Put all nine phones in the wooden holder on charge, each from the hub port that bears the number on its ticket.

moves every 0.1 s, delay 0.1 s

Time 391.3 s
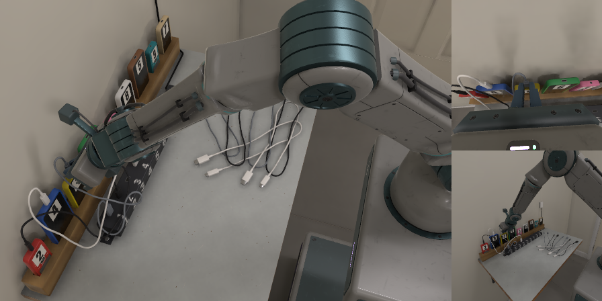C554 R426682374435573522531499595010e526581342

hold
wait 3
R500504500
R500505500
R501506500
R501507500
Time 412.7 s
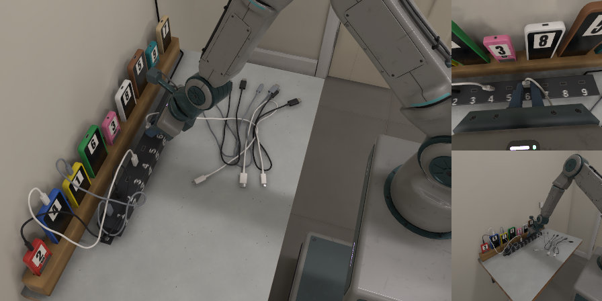C554 R457706417442579520530498595015e534584400

R500505500
R500505500
R500506500
R500507500
R500507500
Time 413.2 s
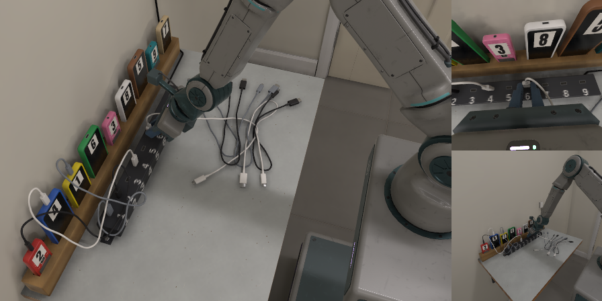C554 R457707417441578520530498595015e534584400

R501508500
hold
R501506500
hold
hold
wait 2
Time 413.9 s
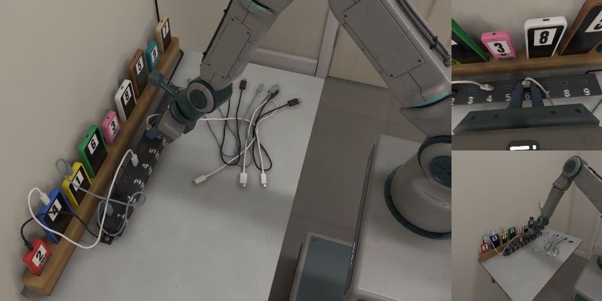C554 R457708416441578520530498595015e534585401

R500503500
R500501500
R500499500
R500498500
hold
hold
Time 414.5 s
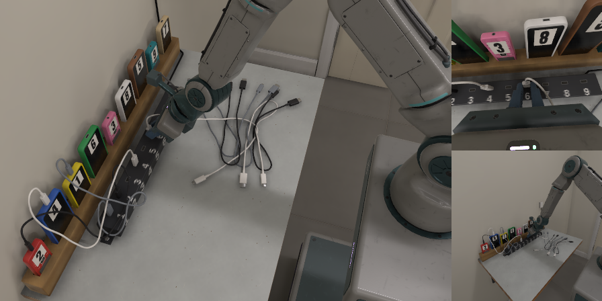C554 R457708417442579520530498595015e534585400

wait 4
R500499500500500500514
R500499500500500500510
R501500500
hold
hold
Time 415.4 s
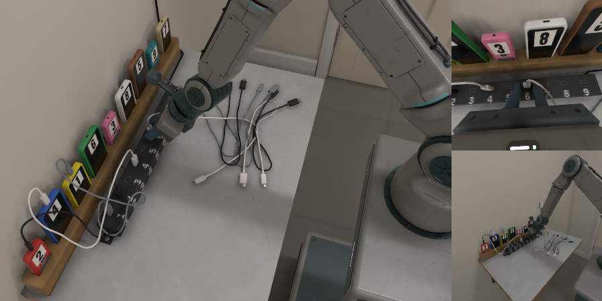C554 R457707417442579520530498595025e534584400

hold
R507497497500500500505
R514494495500500500504
R520488491
R523484488
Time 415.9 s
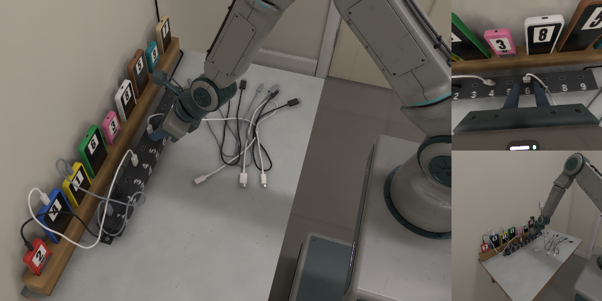C554 R461706415442579520530498595029e535582400

R523480486
R521477485
R517478485
R513482486
R509488490
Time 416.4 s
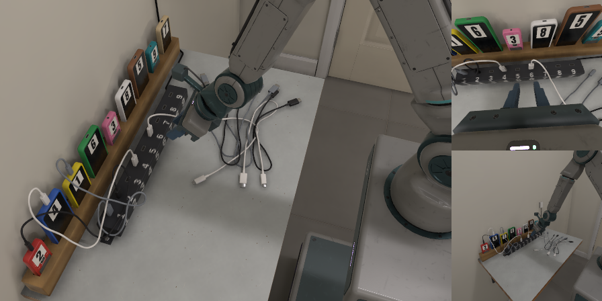C554 R472694407442579520530498595029e545571393

R506492494
R503495497
hold
hold
hold
R502501500497502499500
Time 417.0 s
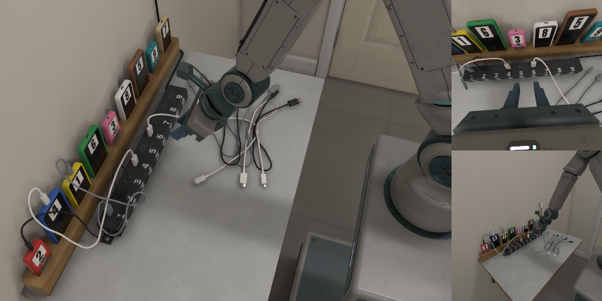C554 R474691405442579520530498595029e549567389

R505501499495505497500
R508500498492507495500
R509500495489509493504
R510500496488510493500
R511501495489510493497
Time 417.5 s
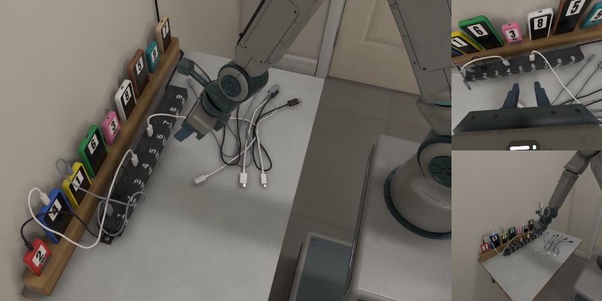C554 R477691404450585515540507591033e551566388

R511500495489510492500
R510499494488510492500
R510499494488510493500
R511500494488510493500
R511499494488510493500
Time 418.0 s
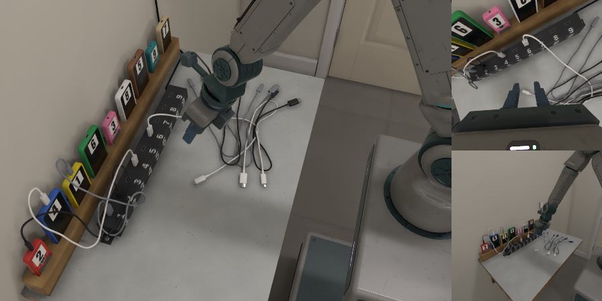C554 R483691401464593504558519579030e551564384

R510499495488510492505
R510500496489510492500e496501495
R510500495489510493500
R510500494488510493500
R511500495488510492500
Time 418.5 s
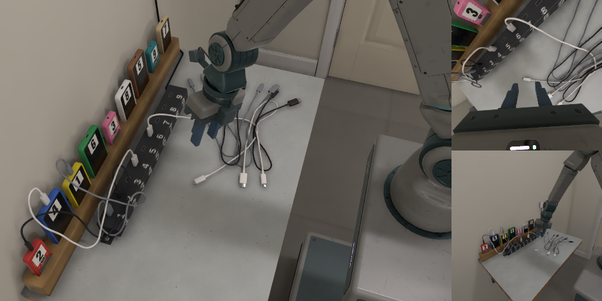C554 R489691398476597489575525561035e551564383

R510501495488510492500
R510502494488510493503
R512504496488510493500
R512505497489510493495
R512507497489510493500
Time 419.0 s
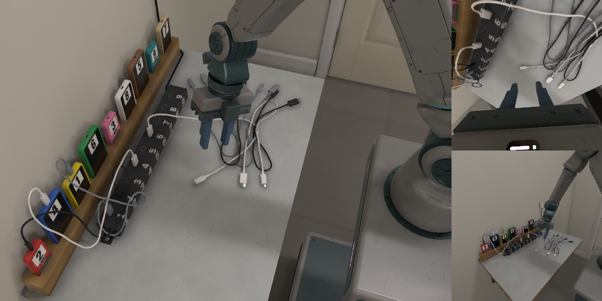C554 R495692395486595471588526539038e549566386

R512507496488510493500
R513507496488510492500
R513507497488510492500
R512507496488510493500
R512506497488510493503
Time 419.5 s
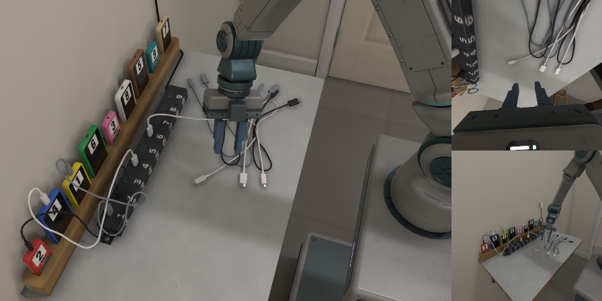C554 R501696393491588453597518516033e546570393

R512506497488509493500
R511506498488510493495
R511507498489510493500
R510508498489509493500
R508512498491507495500
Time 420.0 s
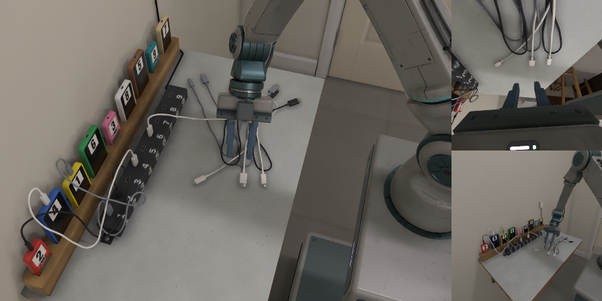C554 R508699391491576436600507495031e544577401

R505515499494505497500
R503515499497503498500
R502513499
R501508500
hold
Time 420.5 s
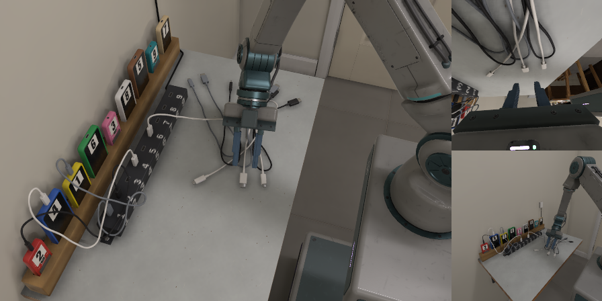C554 R510706391490570429599500486031e541584408

hold
hold
R499508497500495499496
R498516495500492499495
R497520496500493499500
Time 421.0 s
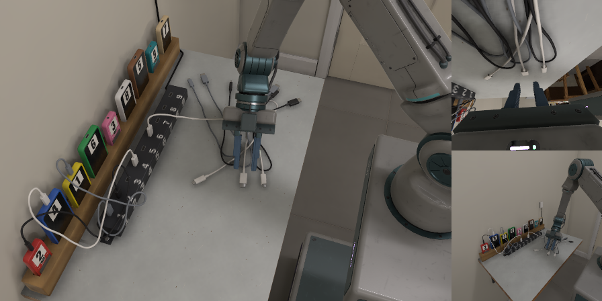C554 R510709390494570429600499491026e539586409

R498518498500495500500
R500511499
R500504499500499500500
hold
hold
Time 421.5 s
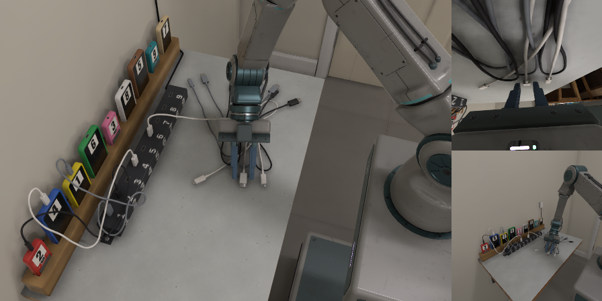C554 R510716389499570429600499497026e534592410

R500501501500500500495
R500502502
R500503502
hold
R501501500
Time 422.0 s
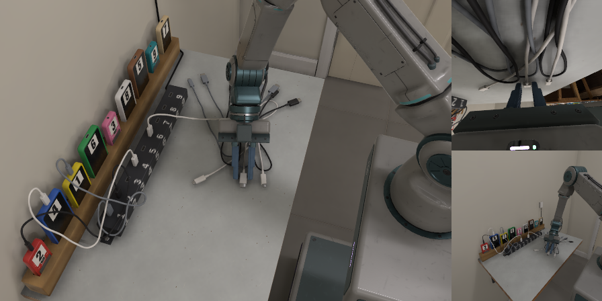C554 R510717389499570429600498497021e534593411

hold
R500500500
hold
hold
R500500500500500500479
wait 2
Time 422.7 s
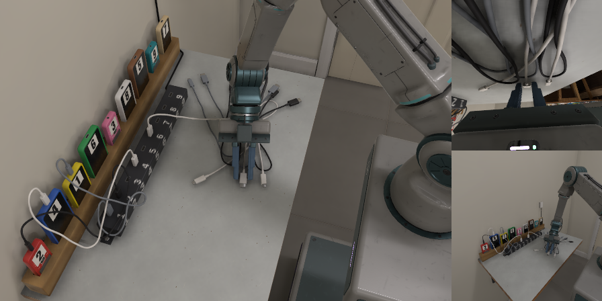C554 R510717389499570429600499497015e534593411

hold
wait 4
R498491499501499501500
R495482499503498502500
R492475498505496504500
R489474498507493505500
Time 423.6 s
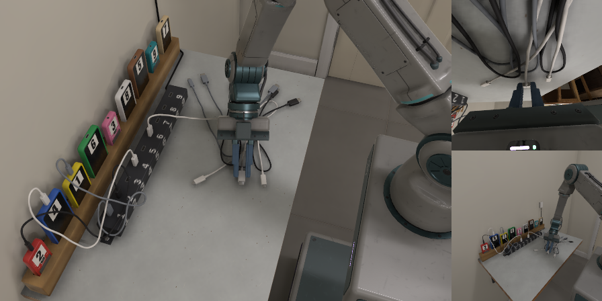C554 R509713389499572430600500498015e535589409

R487481501509491506500
R486490504510491507500
R485495505511491508500
R485496505512490508500
R485495504512490508500
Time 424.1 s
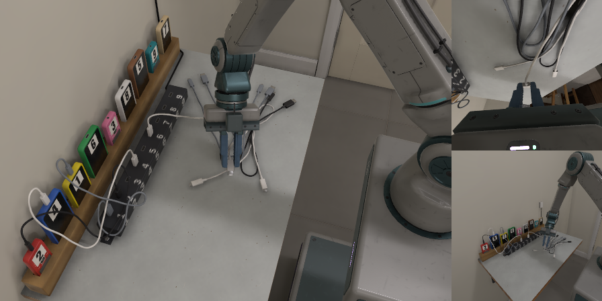C554 R502705390499582443598511515015e538580399

R486495504511490509500
R486496504511490509500
R486496504512490508500
R485495505512490508500
R485495506511490508500
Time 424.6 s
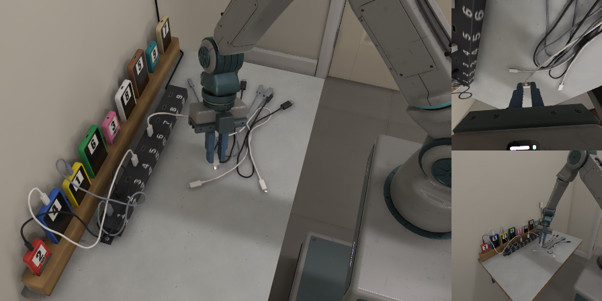C554 R494702393495592462591520536015e540574391

R485495506511490508500
R485496505512490508500
R484496505512491508500
R484495505511491508500
R484495505511490509500
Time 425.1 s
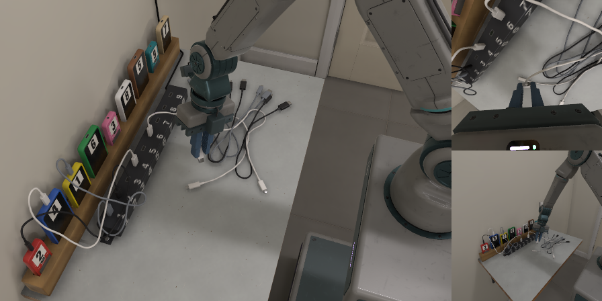C554 R485700396486597481579523557015e541571386

R484496505512490509500
R482497506512490508500
R481498507512490508500
R481499508511490508500
R481498508511490508500
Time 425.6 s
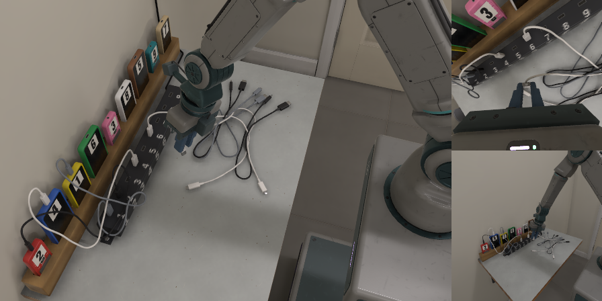C554 R476698399473596498563519575015e540570382

R480498508511490509500
R480498507512490509500
R481498507512491508500
R481499506511491508500
R481500506511490508500
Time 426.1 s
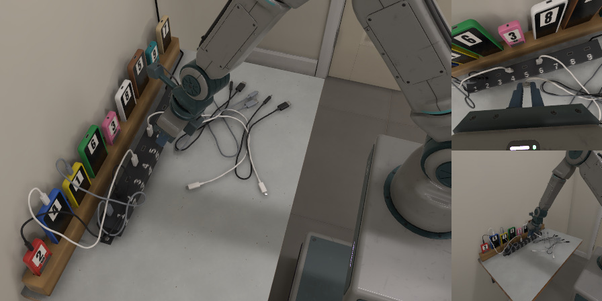C554 R465697403457590512545510589015e538572383

R482502507510491508500
R483507505508493506500
R486512504505496504500
R490513503
R493510502501499501500
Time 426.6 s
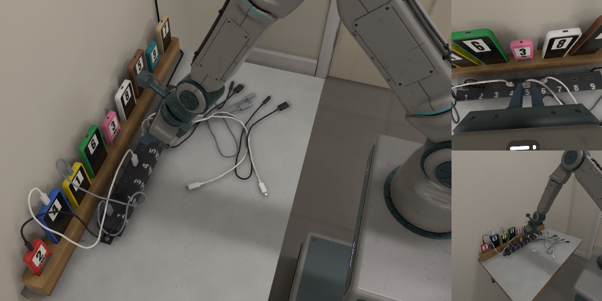C554 R456700406445582518531499595015e533577386

R497506501
hold
R500500500
hold
hold
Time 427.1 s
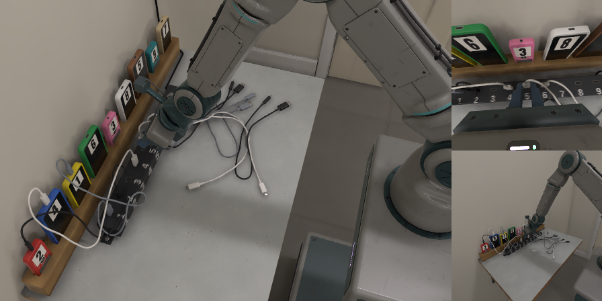C554 R454703407444581519530499595015e531580388

hold
R499501500
R499502500
R499503500
R499503500
R500503500
R500503499
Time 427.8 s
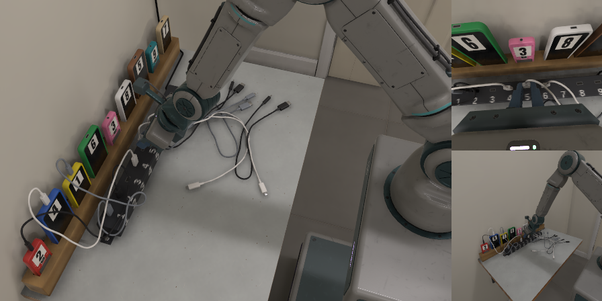C554 R453704407444581519530499595015e530581388

R500503500
R500504500
R500504500
R500503500
hold
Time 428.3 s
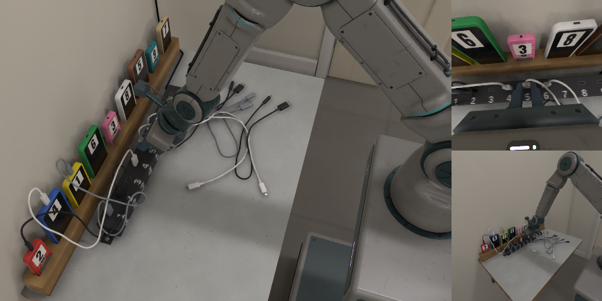C554 R453706407444581519530499595015e529582388

hold
hold
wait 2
R500502501
R500503501
R501504501
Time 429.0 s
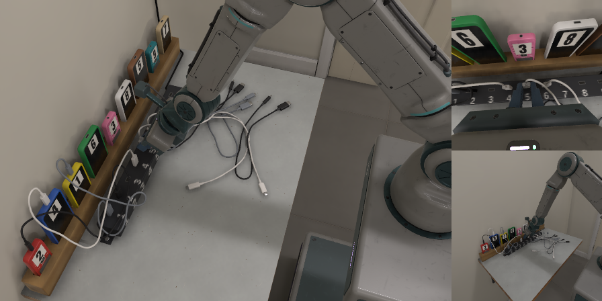C554 R453706407444581519530499595015e529582389

R501505501
R501505501
R501506501
hold
R501507500
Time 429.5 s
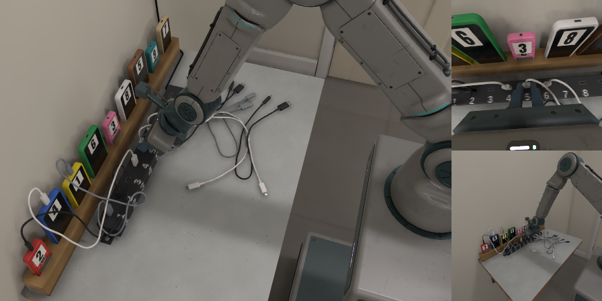C554 R454707407443580519530499595015e529583389

R501508500
hold
hold
R501505501
hold
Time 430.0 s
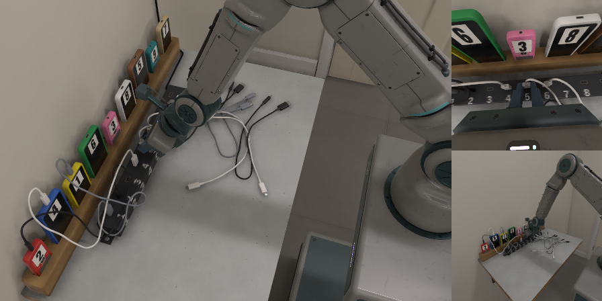C554 R454708407443580519530499595015e528584389

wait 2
R501503501
R501502501
R501501501
R500500501
hold
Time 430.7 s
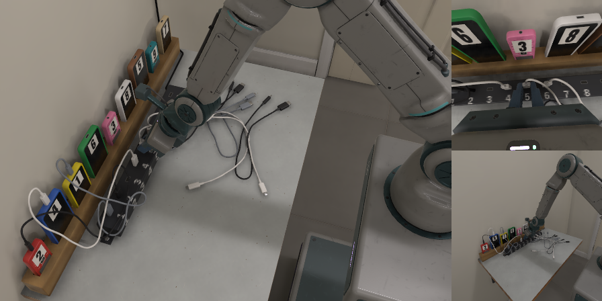C554 R453708407444581519530499595015e528584389

hold
hold
hold
hold
hold
R500499501
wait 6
R500500500500501500515
R500500500500501500510
hold
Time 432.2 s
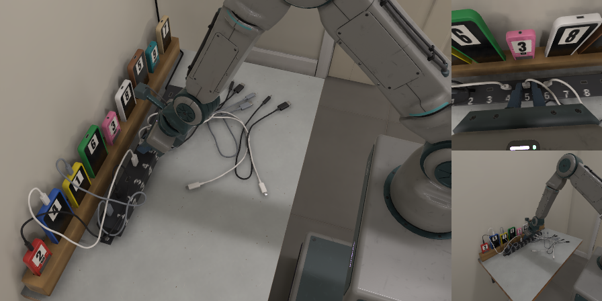C554 R453708407445581519531499595030e528583389

hold
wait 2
R500500500
R501500500500499500505
R507497498
R514493495500500500500
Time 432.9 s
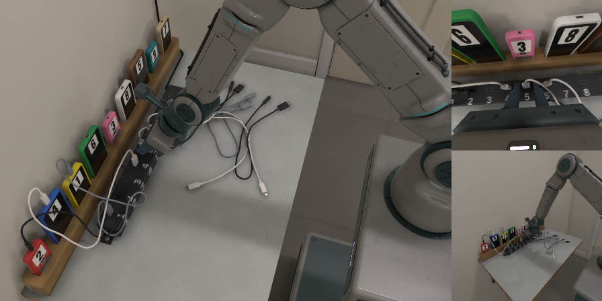C554 R454708407445581519530499595030e528583389

R521486491
R525482488
R524477485
R521476482500500500503
R517478483
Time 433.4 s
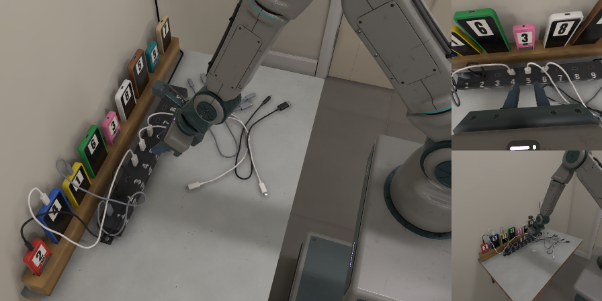C554 R464700401444581519530499595030e537574385

R515481486500500500497
R511486491
R507491494
R503496497
hold
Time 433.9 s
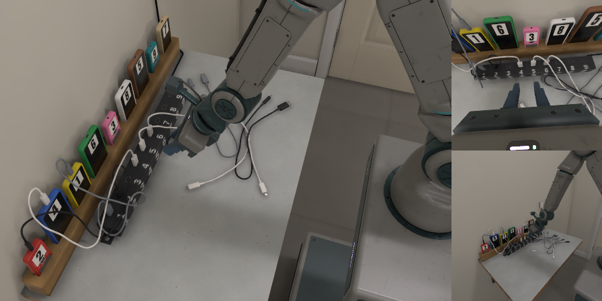C554 R472691394444581519530499595029e545566378

hold
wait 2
R502499504502498498500
R504498508504495496500
R506498512506491494500
R507498515507489492500
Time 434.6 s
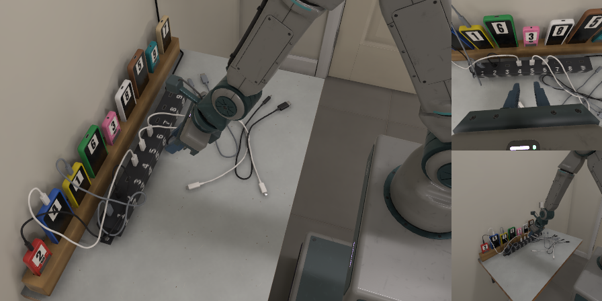C554 R473690396446582519527495596029e546565377

R507497517507489491500
R507497516508488491504
R507497516508488492500
R508498516508488492497
R508498518508489491500
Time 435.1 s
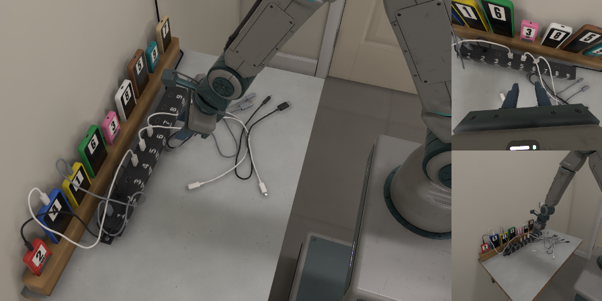C554 R476688404455587520503479598033e548564376

R507497518508489491500
R508498517508488492500
R508498518508488492500
R508498519508489492500
R507498518508488491504
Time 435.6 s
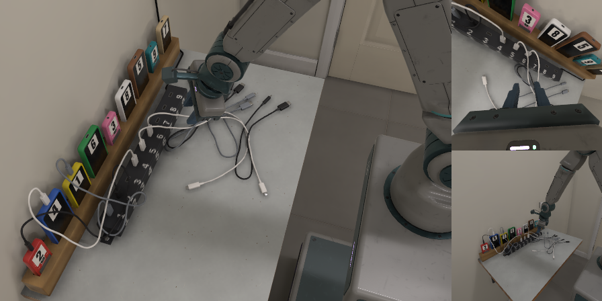C554 R481687414464590524478466592031e548564375

R506497518508488491500
R506496518508489492497
R507496517508489492500
R508496517509488492500
R508497517509488491500
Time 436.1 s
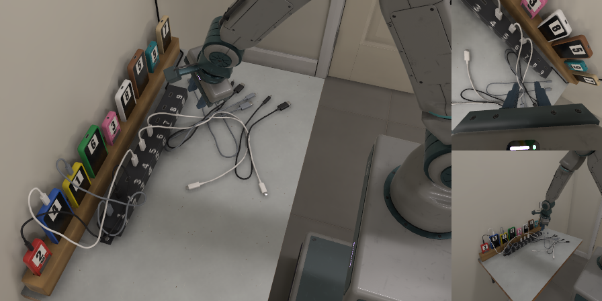C554 R484685424473591531453459578032e547564375

R507498517508489491500
R506498517508489492500
R504499518508488492500e492504496
R503502518508488492500
R501506518508488491500
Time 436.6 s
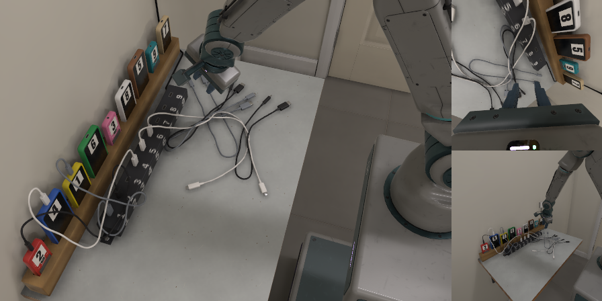C554 R488684433479589539430458558032e544566373

R500508519508488491500
R499509519508489492500
R499510519508489492500
R499510519508488492500
R500509519508488492500
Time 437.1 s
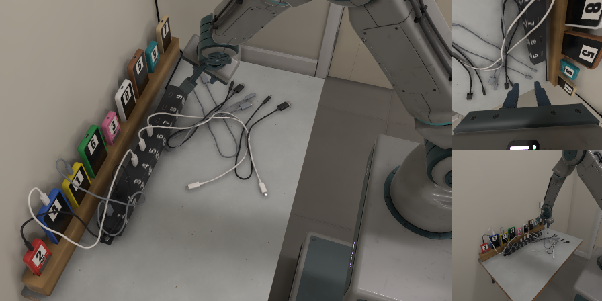C554 R488689443484586548413464535032e536571373

R500508519509488492500
R499507518509488492500
R498508518508488492500
R498508519508489492500
R499508519508489491500
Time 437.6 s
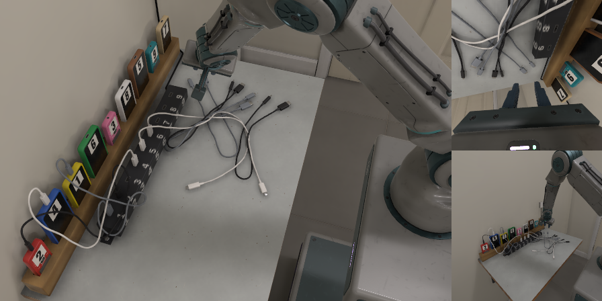C554 R487694453484580557404475509032e526580370

R498508518508488491500
R499509518508488492500
R499510518508489492500
R498510517508489493500
R498513513506491495500
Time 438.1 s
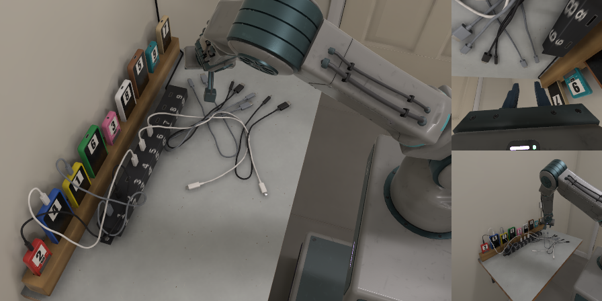C554 R486699463484574565401492485032e514594365

R499516509504494496500
R500515506503497498500
R500512503
R500506500
R501502500500500500500
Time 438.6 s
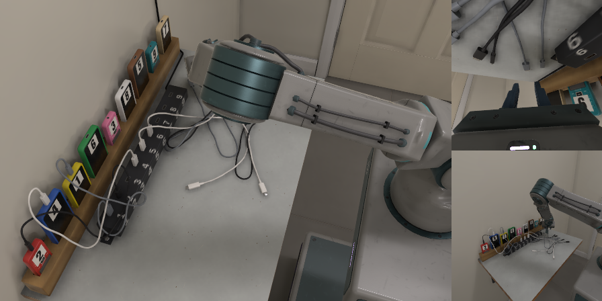C554 R486706468482570569403499475032e506610359

hold
hold
R500508499500498500495
R500516498500496500494
R499521498500496500500
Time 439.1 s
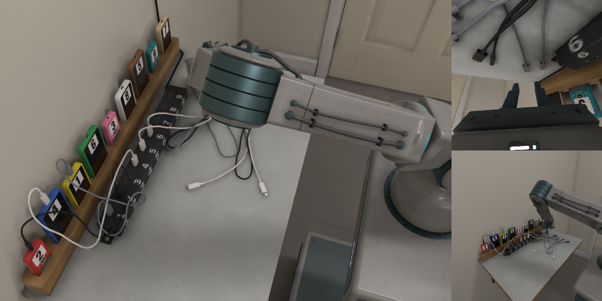C554 R486708468481570568404499474026e505612359

R499520499500497500500
R500512500
hold
hold
R501502500500500500495
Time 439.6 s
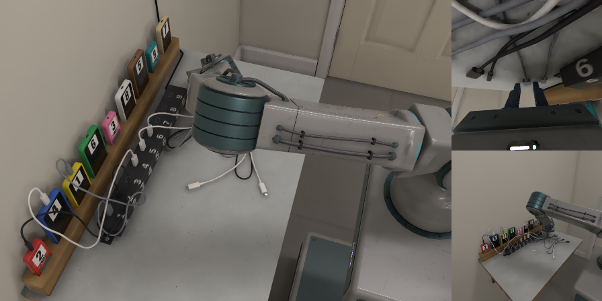C554 R486715467478570567405499469026e502622356

R500503500
R500503500
R500502500
hold
hold
